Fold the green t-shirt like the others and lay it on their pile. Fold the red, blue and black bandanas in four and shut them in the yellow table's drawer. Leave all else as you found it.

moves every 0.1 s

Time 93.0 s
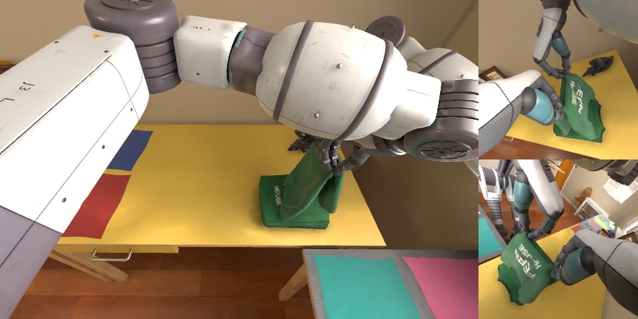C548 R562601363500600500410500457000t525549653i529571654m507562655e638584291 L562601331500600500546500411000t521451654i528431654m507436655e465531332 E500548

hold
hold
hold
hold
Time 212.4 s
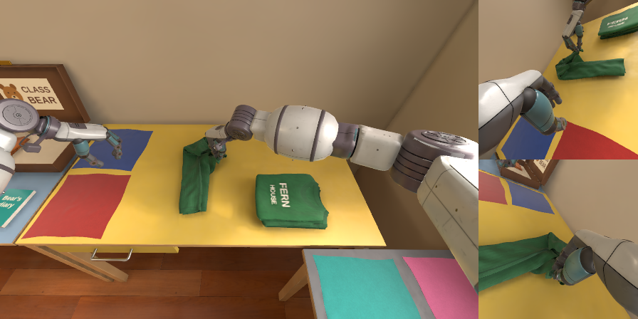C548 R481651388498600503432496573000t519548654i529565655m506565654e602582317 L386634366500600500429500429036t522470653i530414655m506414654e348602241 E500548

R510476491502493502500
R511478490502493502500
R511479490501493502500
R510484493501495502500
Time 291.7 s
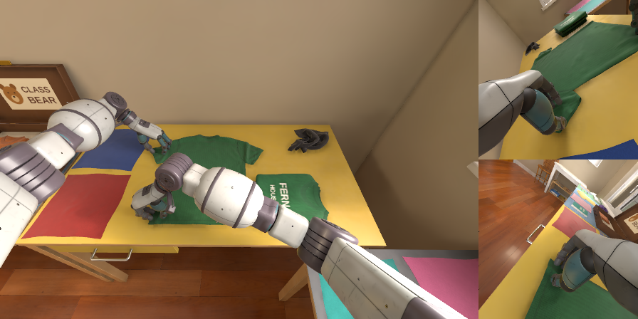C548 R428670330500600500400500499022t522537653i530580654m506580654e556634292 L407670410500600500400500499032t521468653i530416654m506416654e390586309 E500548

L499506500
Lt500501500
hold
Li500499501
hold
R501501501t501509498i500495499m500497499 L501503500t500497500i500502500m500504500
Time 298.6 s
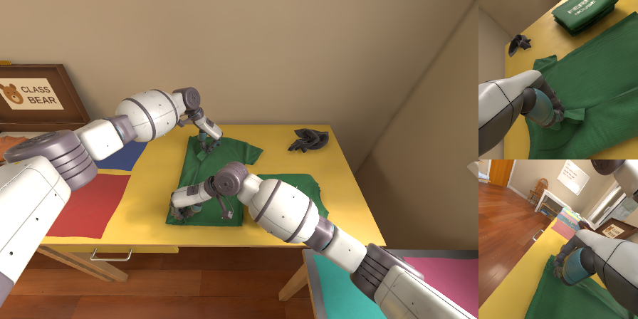C548 R454667330474597500403474499000t523554651i531571654m505565652e588640277 L465667410474597500403474500000t520454653i530438655m505439653e405584317 E500548

R503498500t499485502i499508500m500515502 L503497500t502507499i500486500m501486500
R503498500t499478503i499513500m500517502 L503498500t501515500i500479500m500480501
R503498500t500476503i500515501m500514502 L503498500t501519501i500478498m500482502
R503498500t500488501i500508500m500506500 L503498500t500511501i500488499
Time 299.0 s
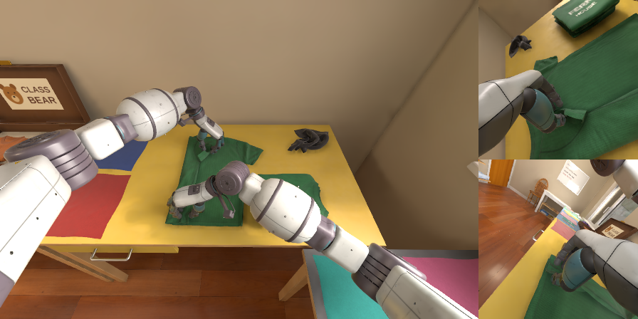C548 R455666330474597500403474499027t521535653i530582654m506582654e589639277 L466666410474597500403474500026t521466653i530419655m506419654e405584318 E500548

R503498500t500497500i500502500m500502500 L503497500t500503501i500497500
R503498500 L503497500t500499500m500499500
R503498500 L503497500
R503498500 L503498500
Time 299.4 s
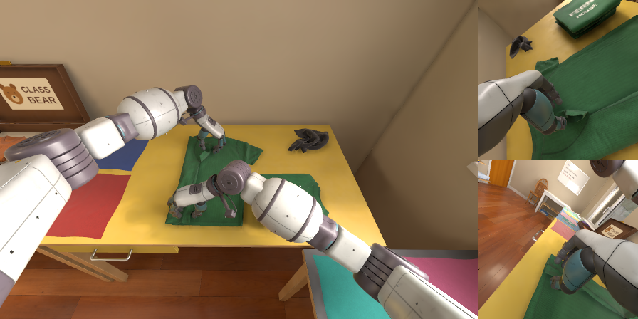C548 R456666330474597500403474499032t521531653i530585654m506584654e590639277 L467665410474597500403474500032t521468653i530416655m506415654e405583318 E500548

R503498500 L503498500
R503498500 L503498500
hold
hold
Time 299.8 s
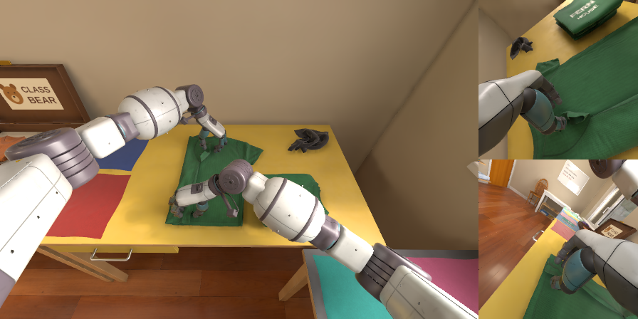C548 R457665330474597500403474499032t521532653i530585654m506584654e591639277 L468664410474597500403474500032t521468653i530416655m506415654e406583318 E500548

hold
R492495500500500493500 L490495499500500494500e487499495
R485491500500500487500 L479490498500500487500
R479490500500500483500 L469491497500500482500
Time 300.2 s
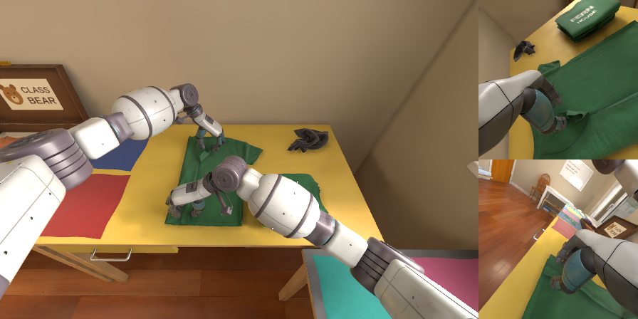C548 R455663330482598500402482499032t521532653i530585654m506584654e586637282 L465662410481598500402481500032t521468653i530416655m506415654e400583316 E500548

R478497499500500481500 L469498495500500481500
R479502500500500482500 L471505495500500482500
R483505501500500484500 L476510495500500484500
R493509500500501488500 L490515496499500488500
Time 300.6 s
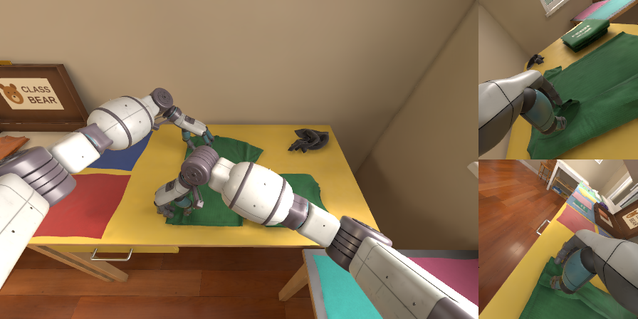C548 R449664330506600500400506499032t521532653i530585654m506584654e573632293 L456663408506600500400506500032t521468653i530416655m506415654e393590308 E500548

R503509500500501492500 L504514498500500492500
R512507500500500496500 L518509500500500496500
R516503500 L524504500e508502504
R516501500 L528500500e509499505
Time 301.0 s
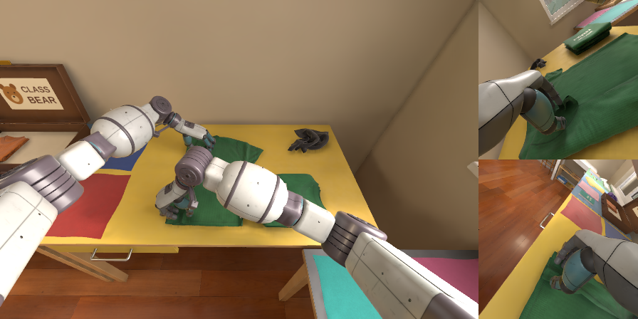C548 R452666330514599500401514500032t521532653i530585654m506584654e573630294 L461667408514599500401514500032t521468653i530416655m506415654e396594308 E500548

R515501499 L527500500e509500505
R514500500 L525501500e510502504
R515501500 L525501500e511502504
R515499501 L527500500e511502504
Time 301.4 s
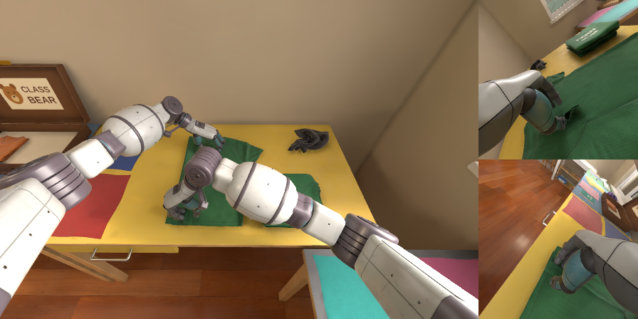C548 R458666330514599500401514500032t521532653i530585654m506584654e578630293 L471667408513599500401513500032t521468653i530416655m506415654e400594310 E500548

R517500500 L527500499e512502504
R518501500 L526501499e512502504
R518499500 L526499500e512501505
R519500500500500501500 L526500500500500501500e513501506
